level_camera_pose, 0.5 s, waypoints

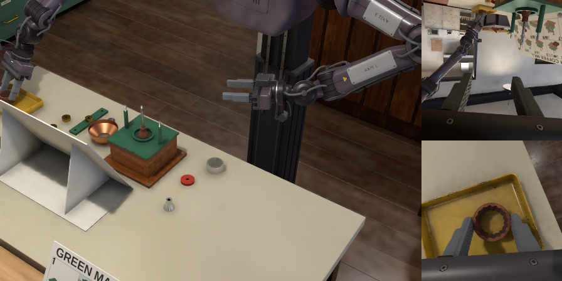R -615 1161 1636, -38 87 -33, -65 0 76, 49. L 80 972 1408, -97 12 21, -21 0 -98, 53. Base. Camera 1200, 2 63 77, 100 -3 0
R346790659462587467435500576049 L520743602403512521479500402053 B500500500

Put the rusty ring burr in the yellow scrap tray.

R346793659462586467434500575061 L520743602403513521479500402053
